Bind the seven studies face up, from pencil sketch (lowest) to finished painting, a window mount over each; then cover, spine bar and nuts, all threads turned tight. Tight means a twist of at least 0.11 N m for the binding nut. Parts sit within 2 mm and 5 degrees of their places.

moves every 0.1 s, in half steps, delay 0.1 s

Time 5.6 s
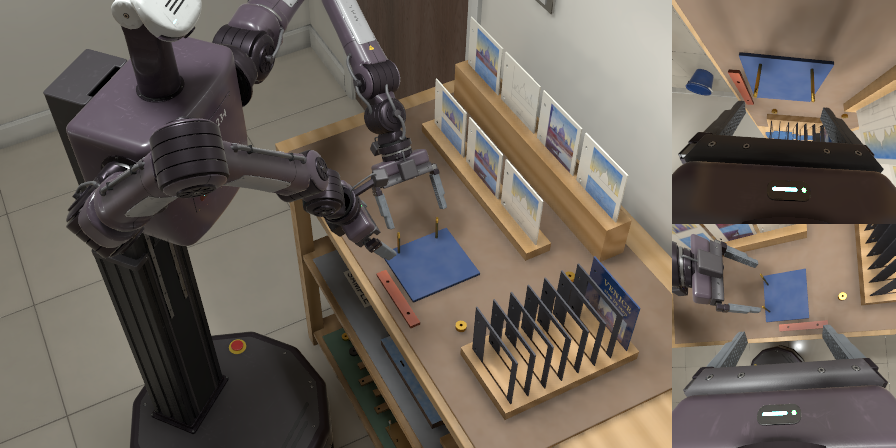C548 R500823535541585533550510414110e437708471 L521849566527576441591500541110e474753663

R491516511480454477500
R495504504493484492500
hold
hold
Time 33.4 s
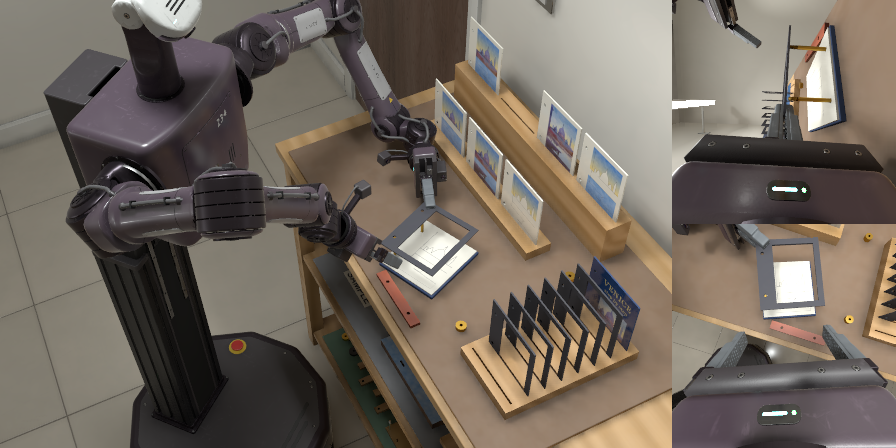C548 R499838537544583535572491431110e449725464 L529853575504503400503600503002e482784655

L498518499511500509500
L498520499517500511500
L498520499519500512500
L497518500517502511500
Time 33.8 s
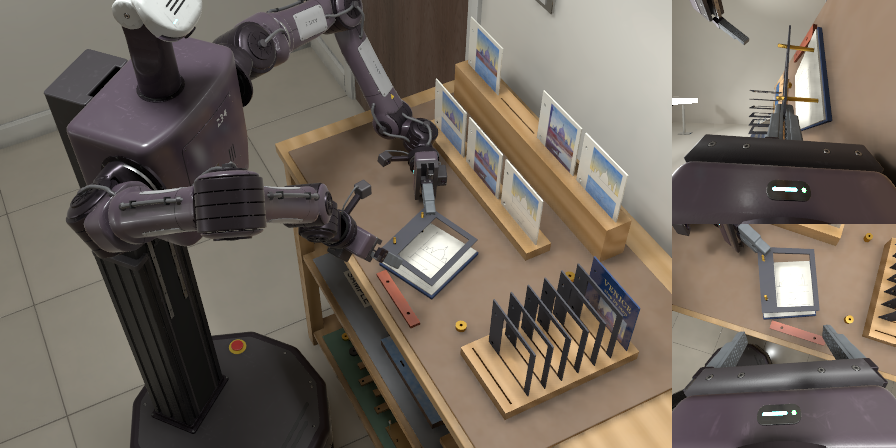C548 R499838537544583535572491431110e449725464 L529858575504513401496599512002e482782656

L497512500
L497504500504500501500
hold
hold
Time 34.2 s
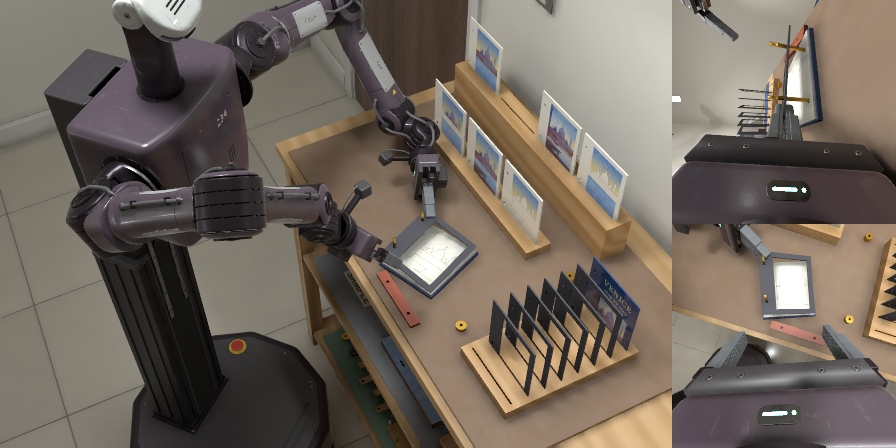C548 R499838537544583535572491431110e449725464 L529860575503519402492598519002e482779657

L497496498500500500538
hold
hold
hold
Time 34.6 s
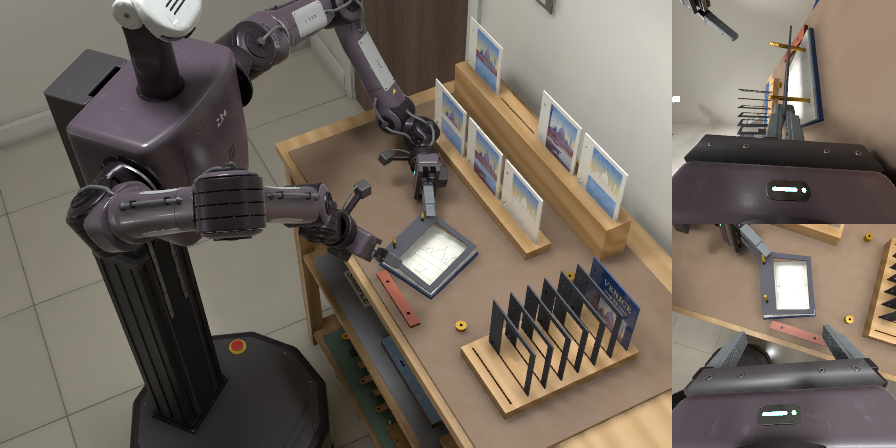C548 R499838537544583535572491431110e449725464 L529860575503519402492598519012e482779657

hold
hold
L498498503
L498498526507500501500
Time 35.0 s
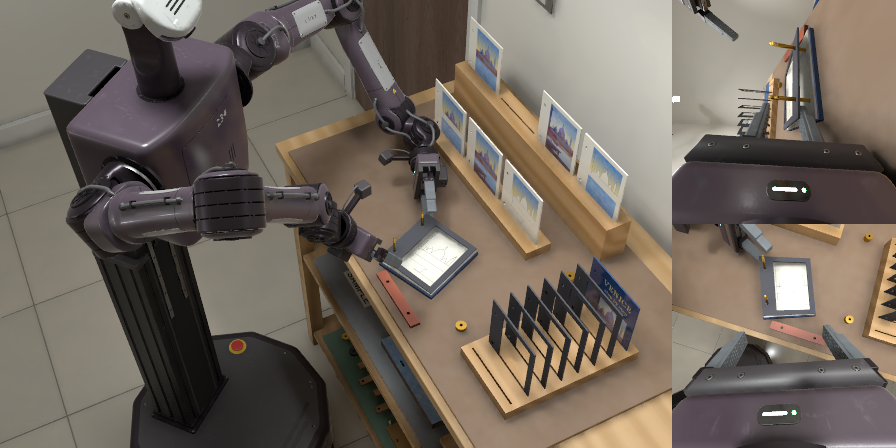C548 R499838537544583535572491431110e449725464 L529860575503519402492598519040e482779657

L496498550514502501500
L495492565520502500500
L495486562521502499500
L494482534520506488500
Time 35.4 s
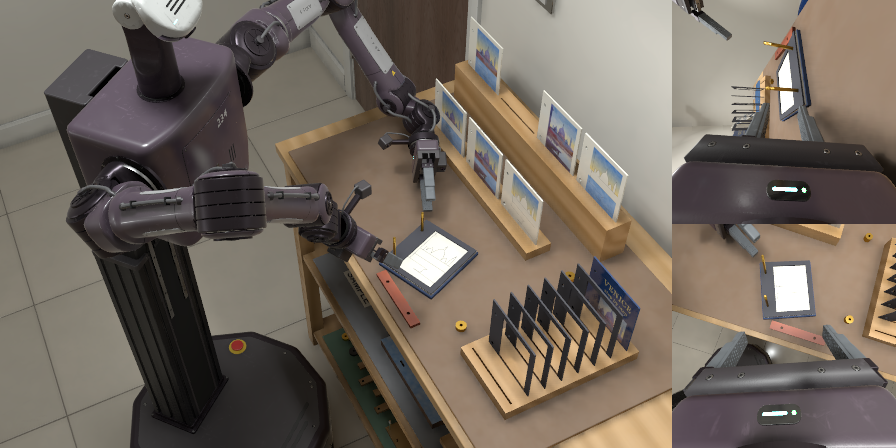C548 R499838537544583535572491431110e449725464 L529859586502530405492595530040e479773660

L494480501518510473500
L497472485516512469500
L498468483516512469500
L501462486516512467500
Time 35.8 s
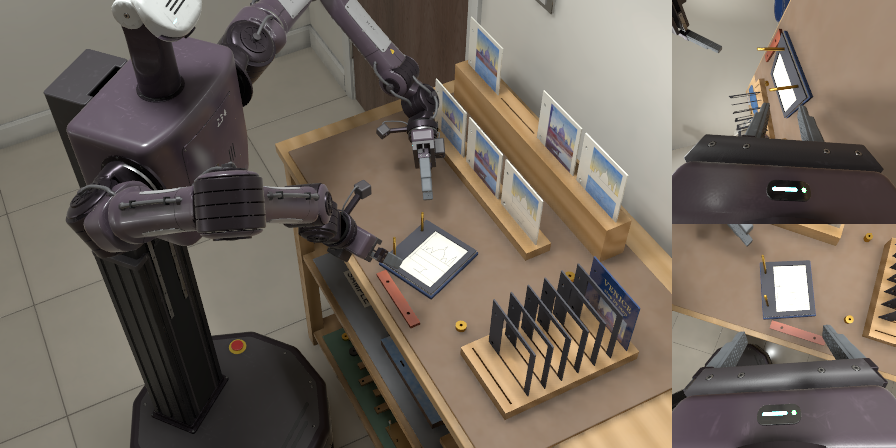C548 R499838537544583535572491431110e449725464 L528854587502542409512590542040e473765664

L504458488515512468500
L513454490516512469500
L519452492516512469500
L525452494516514469500
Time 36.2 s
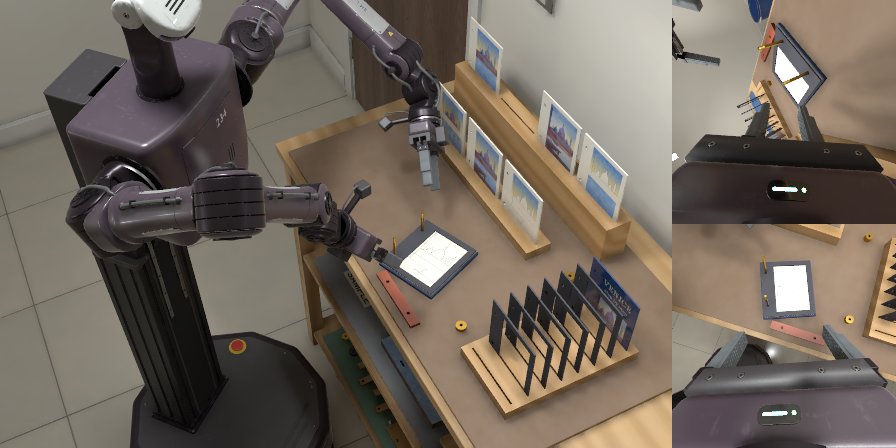C548 R499838537544583535572491431110e449725464 L530845585505552415537578550040e467760667

L530452498515514471500
L537452501515514471500
L542452505516514469500
L546454506516514469500
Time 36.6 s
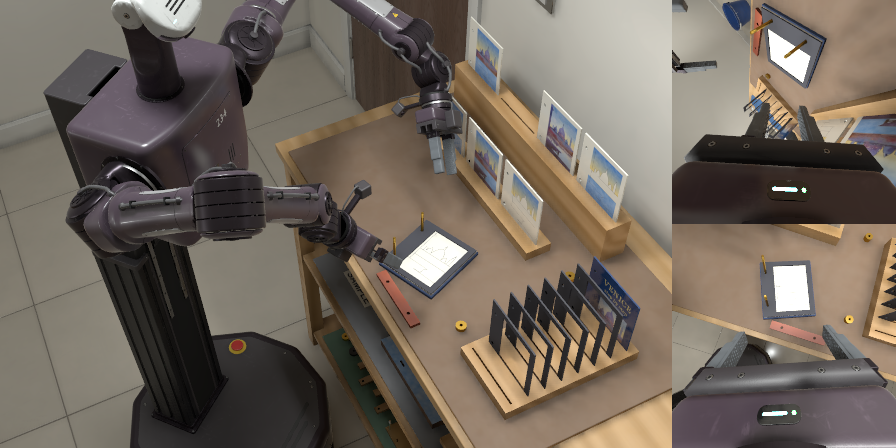C548 R499838537544583535572491431110e449725464 L538835585509560420558561553040e465758667

L549460505515516471500
L550464504515516471500
L552468505516514469500
L552476505516512469500
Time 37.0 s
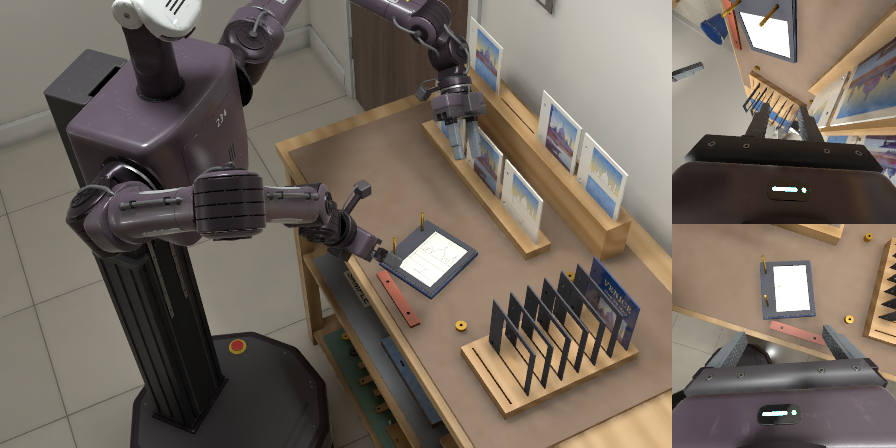C548 R499838537544583535572491431110e449725464 L548828586514566426574543552040e469760666

L551482506516512469500
L551488506516514469500
L549494505515512471500
L544504506512510474500
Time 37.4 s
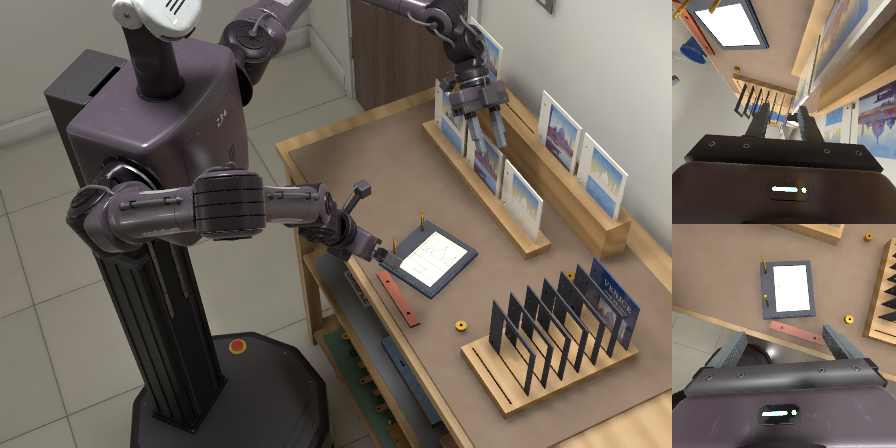C548 R499838537544583535572491431110e449725464 L560824588523570432587518547040e474762664

L534512509510508477500
L516508505505506486500
L502502501
L497498498501500498500
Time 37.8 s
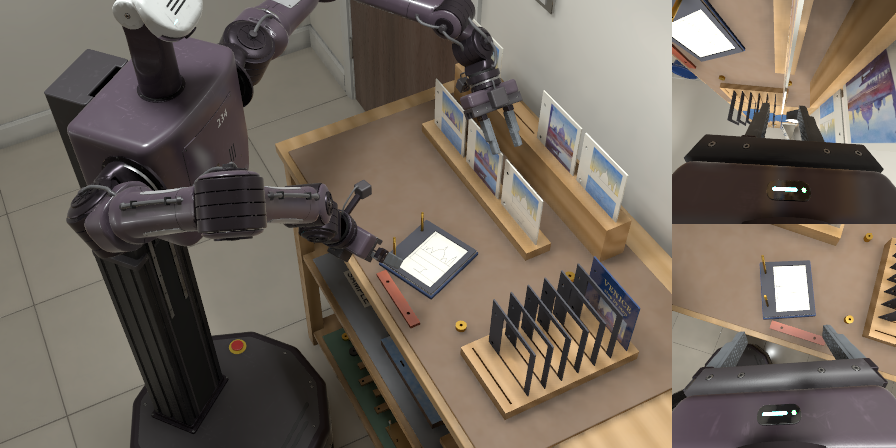C548 R499838537544583535572491431110e449725464 L568826589529571436591500541040e477764662

hold
hold
L504524485500498500476
L511548473
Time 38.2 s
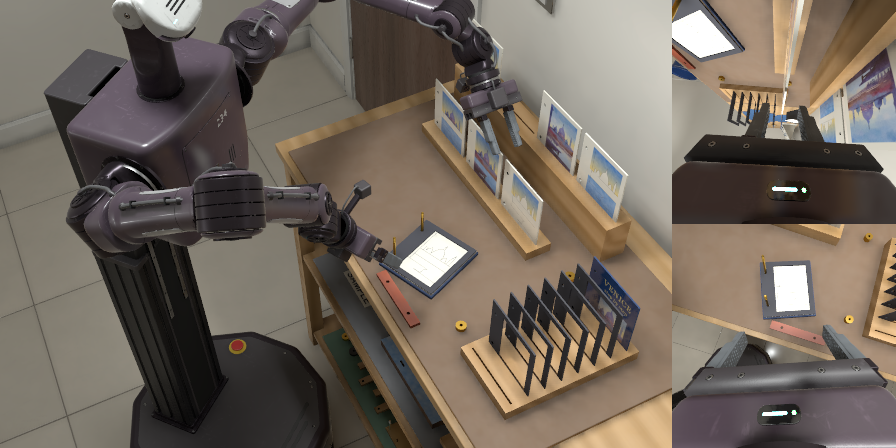C548 R499838537544583535572491431110e449725464 L569826589530571436591500542040e477764662

L508550476500500500500
L505536486
L499518494
hold
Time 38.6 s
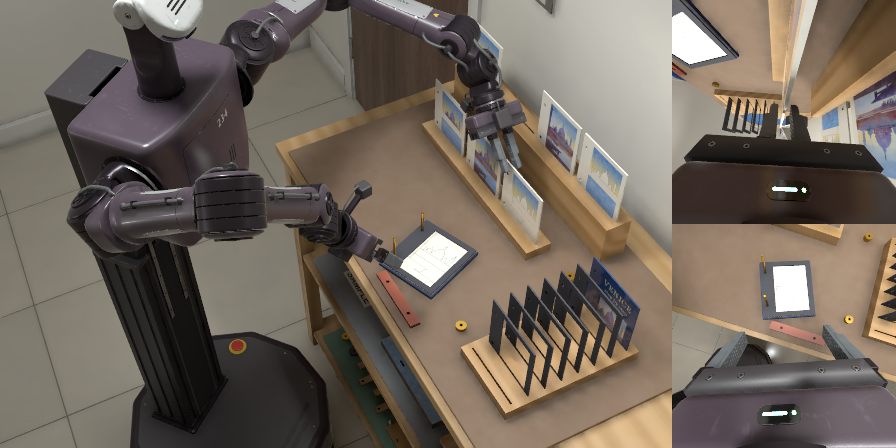C548 R499838537544583535572491431110e449725464 L571836584530571436591500542016e481768659

hold
hold
L498498499
hold
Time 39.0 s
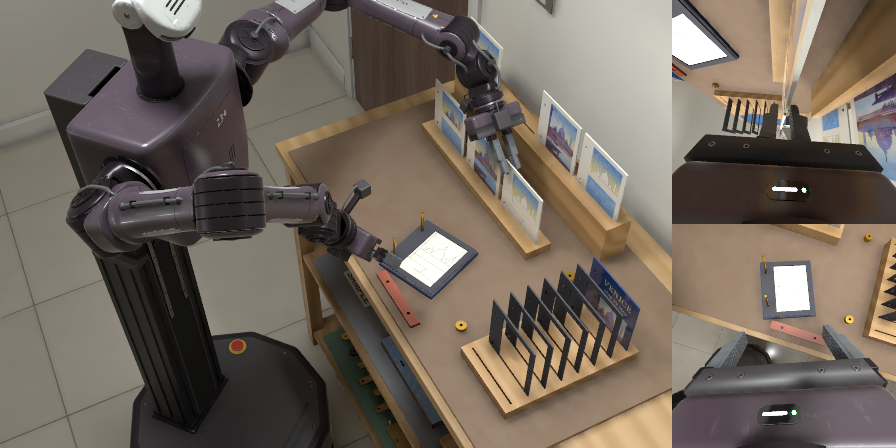C548 R499838537544583535572491431110e449725464 L571836585530571436591500542016e482768659

hold
hold
L496496499500500500484
hold
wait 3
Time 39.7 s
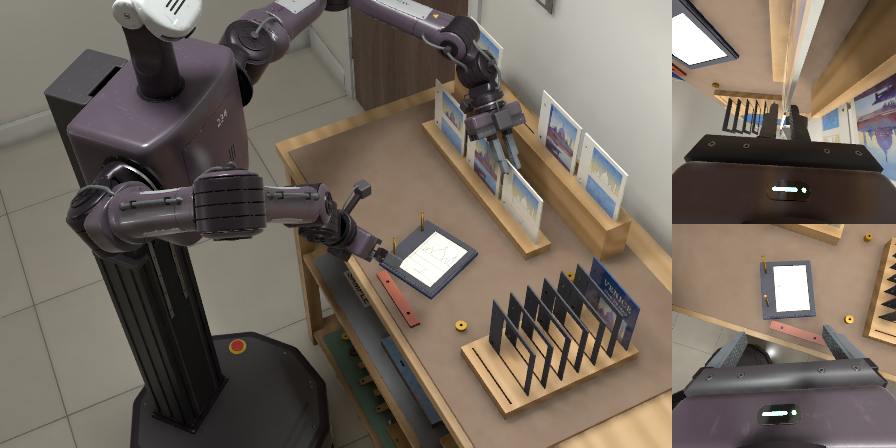C548 R499838537544583535572491431110e449725464 L571836584530571436591500542016e482768659

hold
hold
hold
L498490499
L498472499
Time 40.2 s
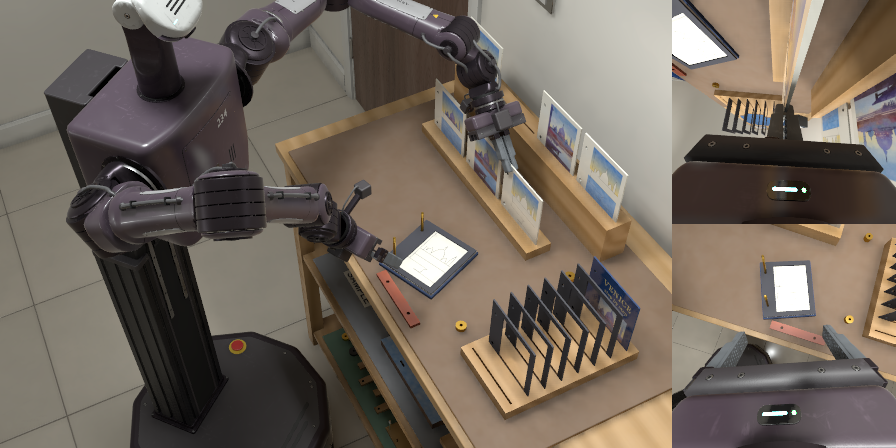C548 R499838537544583535572491431110e449725464 L571836584530571436591500542002e482768659

L497454500
L496442499
L489448494494498505500
L478466486485496519500
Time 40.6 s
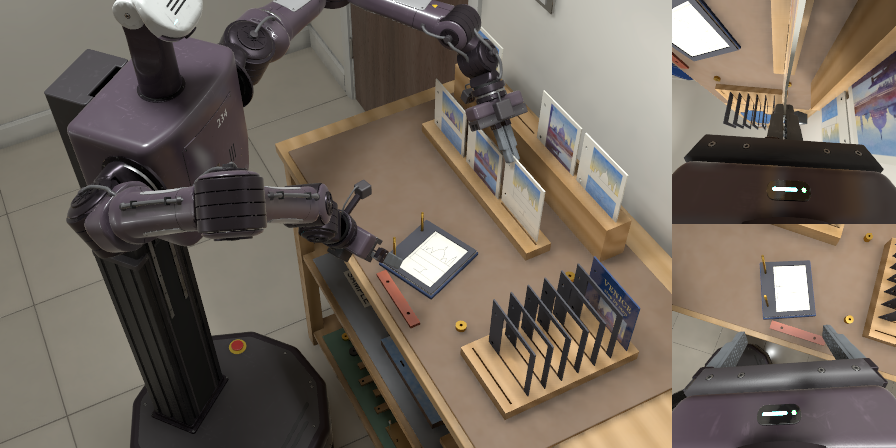C548 R499838537544583535572491431110e449725464 L571830585530571436591500542002e481766660

L468480480479494527500
L460486477477492530500
L452488478477492530500
L449490478475492529500
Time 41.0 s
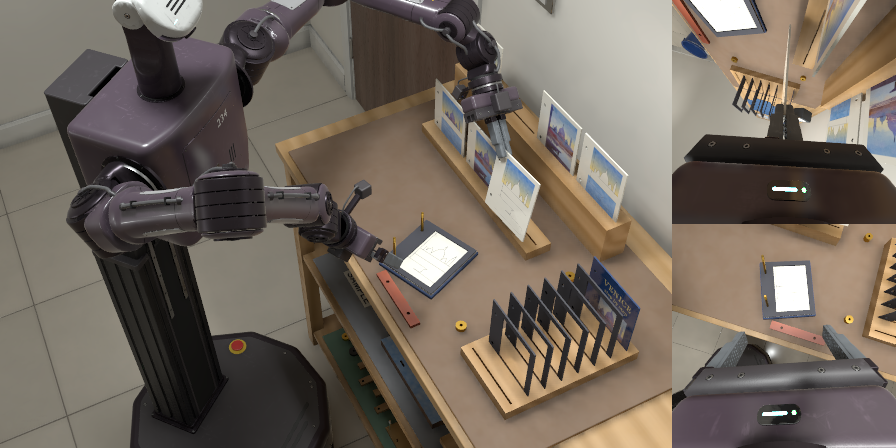C548 R499838537544583535572491431110e449725464 L565823581520566428587522545002e479766661

L446494478475492529500
L445498480478492528500
L447504484478492528500
L448506485475492529500
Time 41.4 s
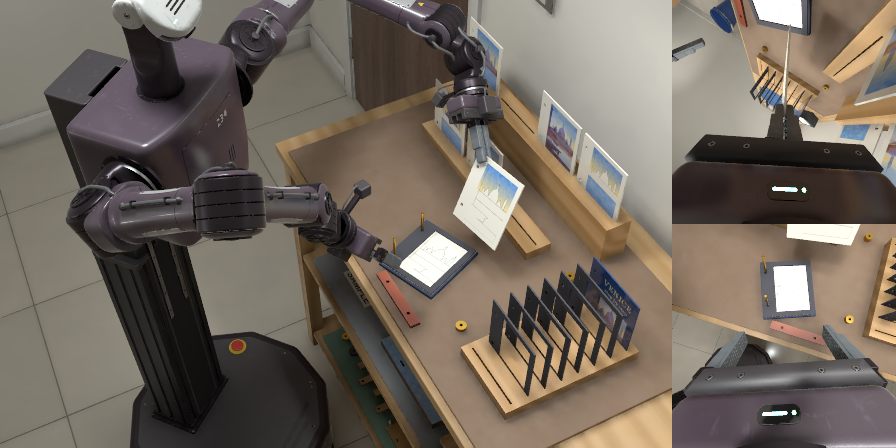C548 R499838537544583535572491431110e449725464 L555822577513557419577546544002e475763664

L449510488477492530500
L449514491477492530500e488500506
L451518492477492530500e492506504
L454520494478492528500
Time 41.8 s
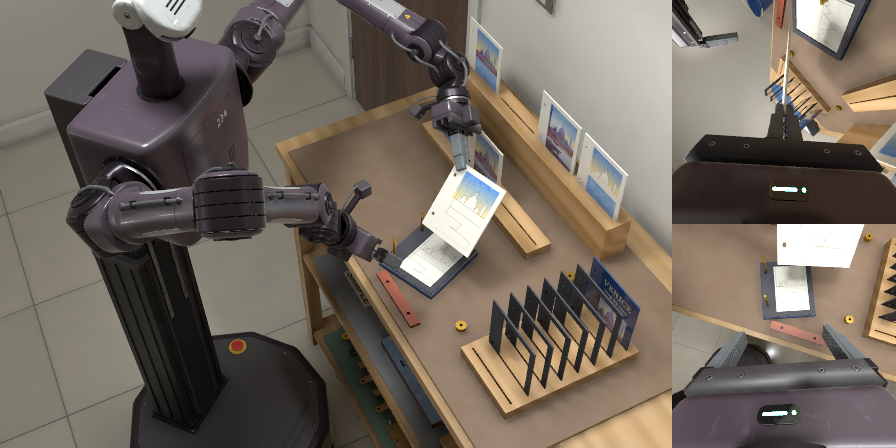C548 R499838537544583535572491431110e449725464 L544824574506544411561569538002e470761666

L460524497478494528500
L463532499478494531500
L468536503478494531500
L472540504477494530500
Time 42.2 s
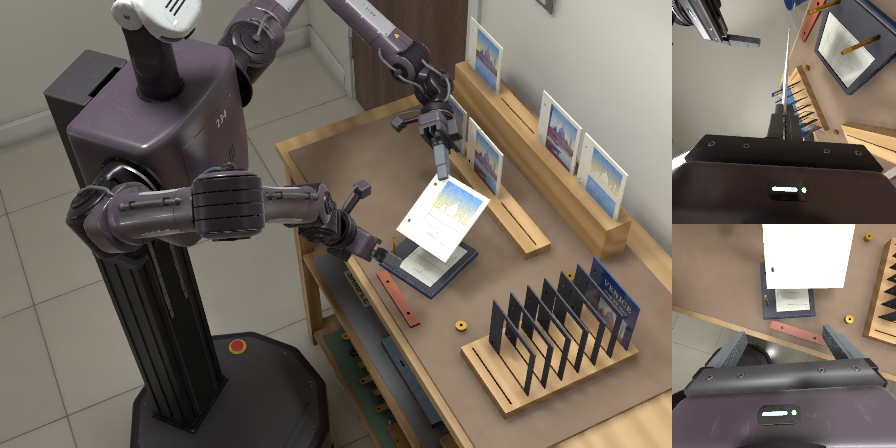C548 R499838537544583535572491431110e449725464 L534830573503527404538588526002e470762666

L478544506477494530500
L484550505478494531500
L491550505481496528500
L495546504483496522500e537564465
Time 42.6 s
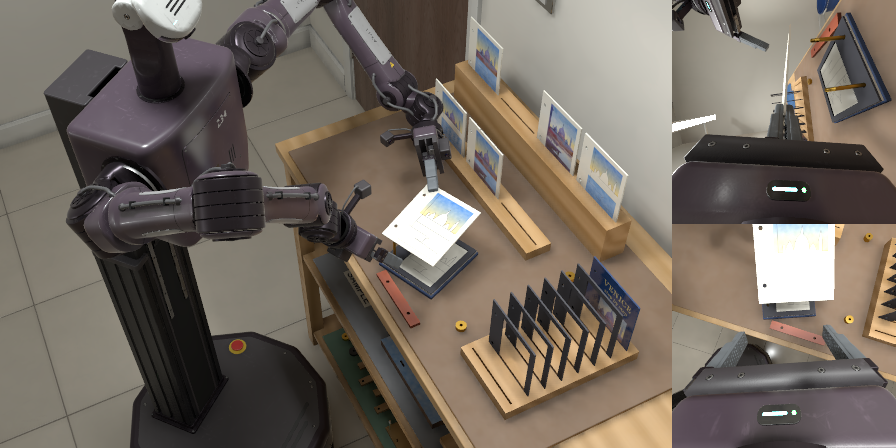C548 R499838537544583535572491431110e449725464 L530841575502511401515598512002e477770662

L496538502489498514500e530554468
L496526499
L496516499
L497506498500498500500
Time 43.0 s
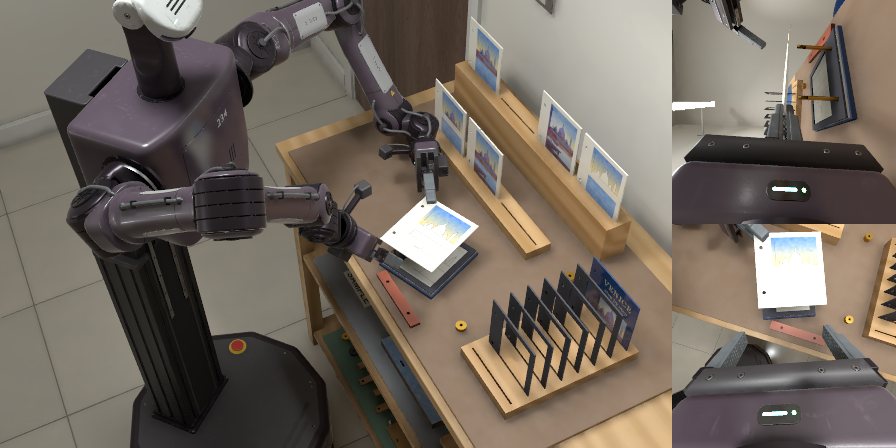C548 R499838537544583535572491431110e449725464 L529850575503503400503600504002e482781656

L498502499
hold
hold
hold
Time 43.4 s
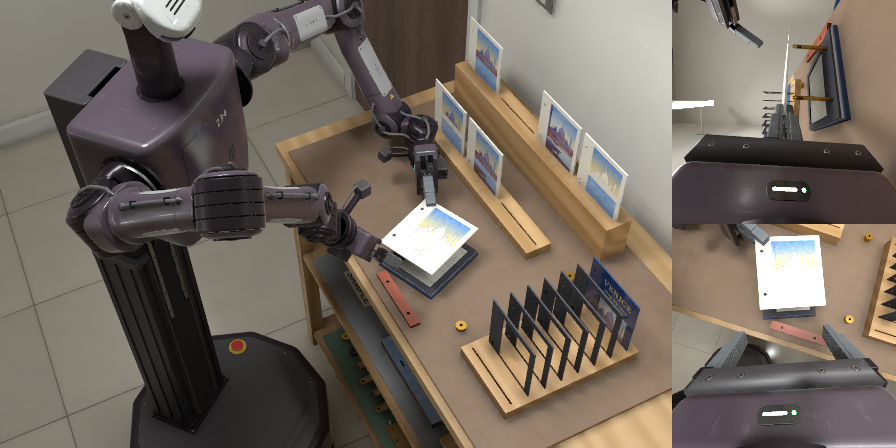C548 R499838537544583535572491431110e449725464 L529851575503503400503600504002e483782656

hold
L497498498
L497502498499502502500
L497506498
L498508499502500501500
L497512500503498502500
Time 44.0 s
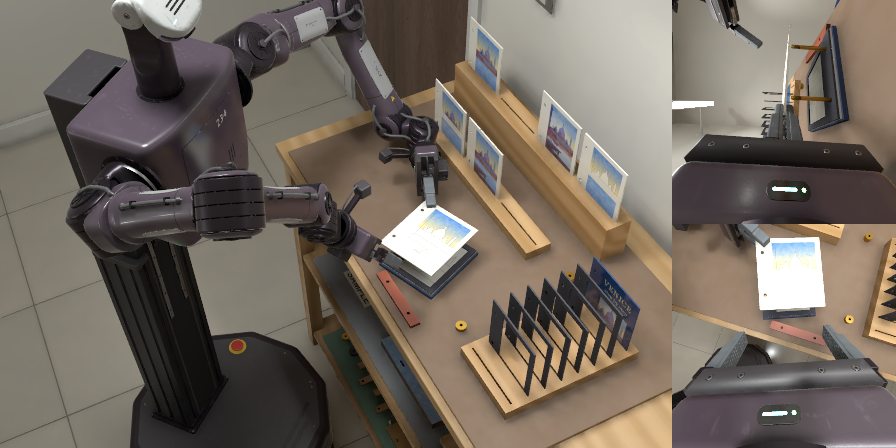C548 R499838537544583535572491431110e449725464 L529852575503503400502600503002e483783655

L497516500506500505500
L497520498509500507500
L497518498512500507500
L498518499514500508500
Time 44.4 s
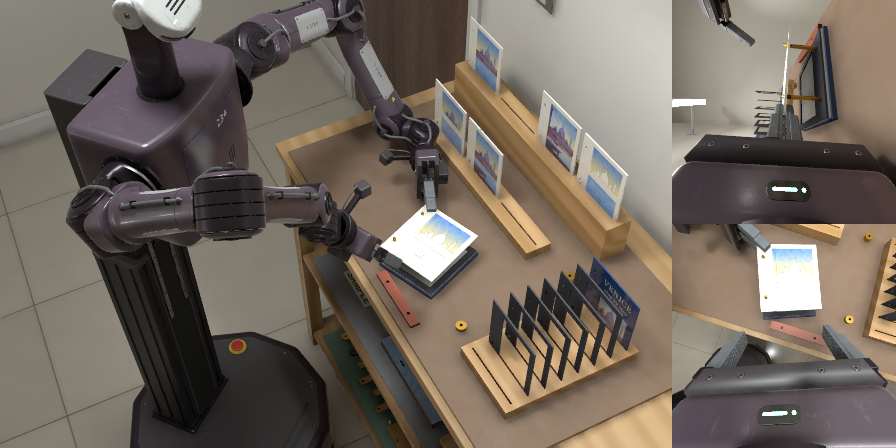C548 R499838537544583535572491431110e449725464 L529856575503508400498600508002e483783655

L498518499514500508500
L498510499509500505500
hold
L498498499
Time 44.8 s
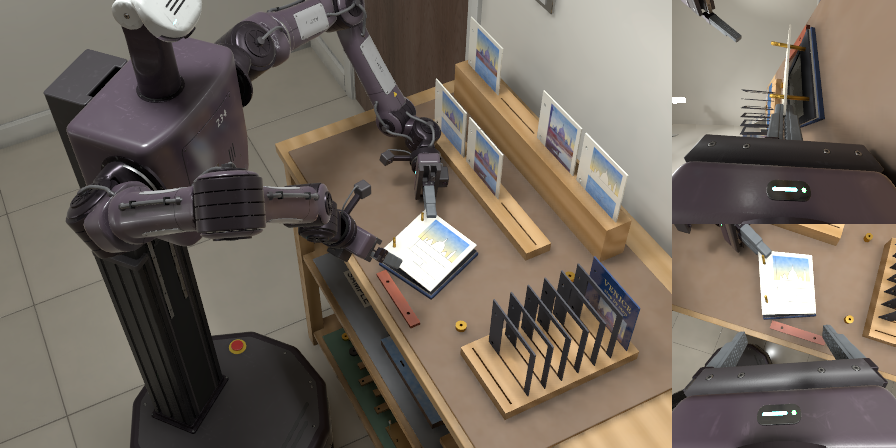C548 R499838537544583535572491431110e449725464 L529860575502517401493598517002e484780656

hold
L497498498500500500536
hold
hold
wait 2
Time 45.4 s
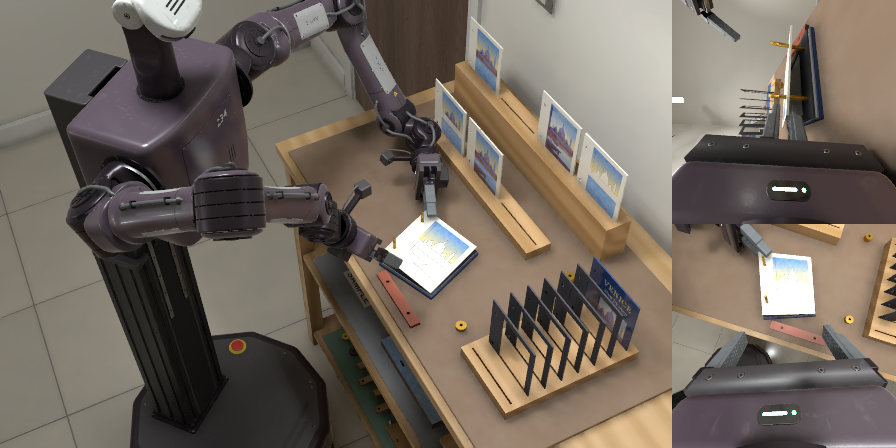C548 R499838537544583535572491431110e449725464 L529860575502517401493598517018e484780656

hold
L498498503501500498500
L498498526508500499500
L497496553514502501500
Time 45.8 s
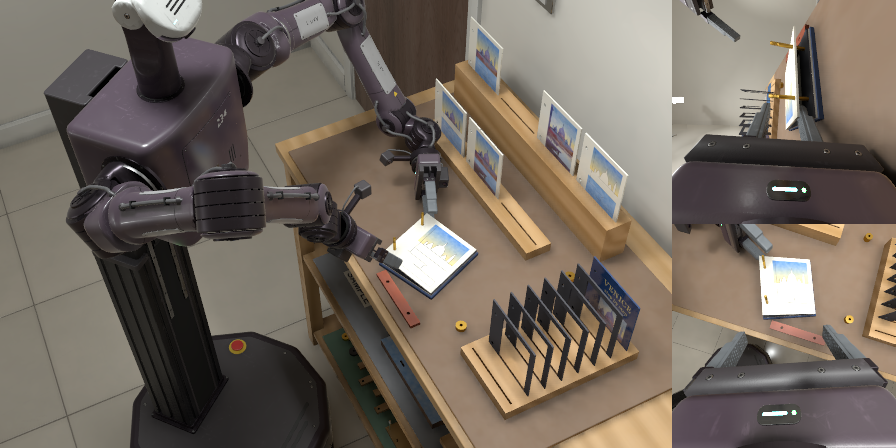C548 R499838537544583535572491431110e449725464 L529860575502517402493598517038e483780656

L495492565520502500500
L496486558522502497500
L502476514520504488500
L507468468517506475500
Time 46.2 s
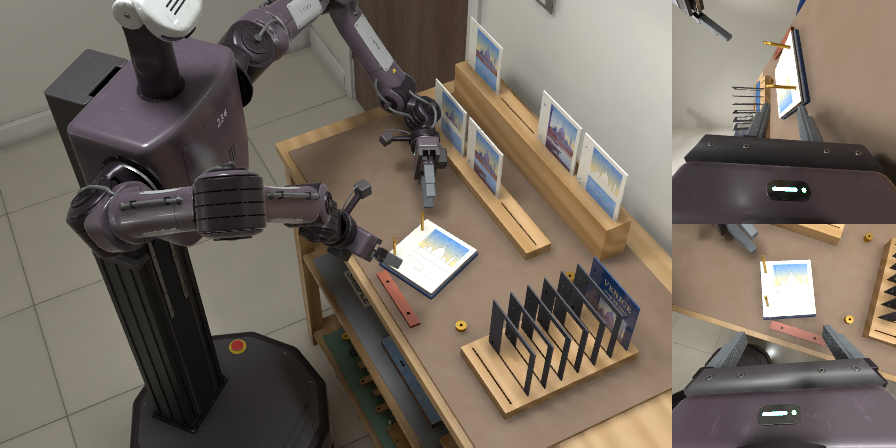C548 R499838537544583535572491431110e449725464 L529859588501531405494595531038e478771661

L513460437517508468500
L515456428517508468500
L516454424517508468500
L519454424516510467500
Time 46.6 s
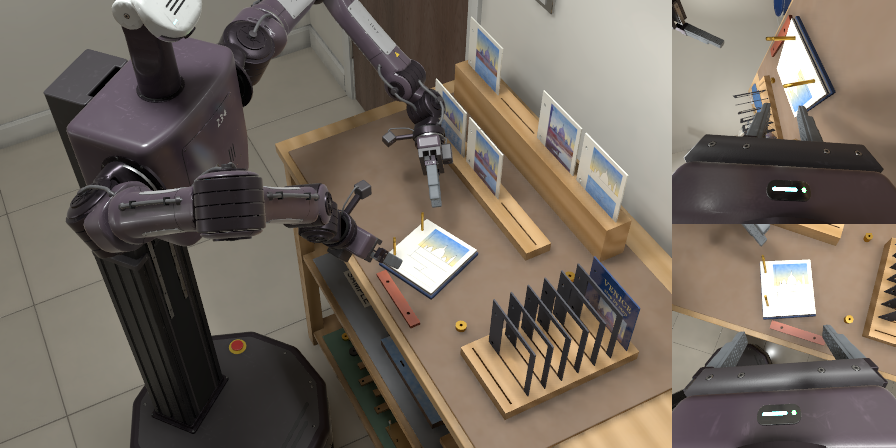C548 R499838537544583535572491431110e449725464 L532851577504542409516589542038e474766664

L520456422515510468500
L521456420516510469500
L521458420518512471500
L521462418518514471500
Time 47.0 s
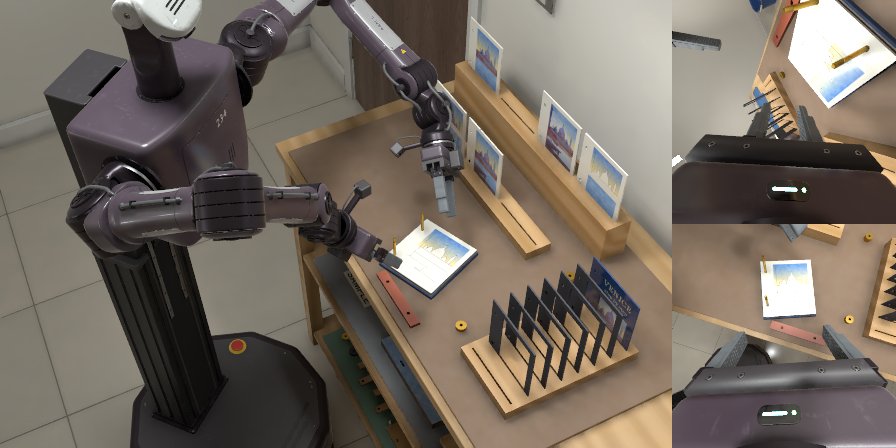C548 R499838537544583535572491431110e449725464 L537841560509551415540577550038e478767662

L521466418515514471500
L520468419515514471500
L520470419518516471500
L519470416518516471500
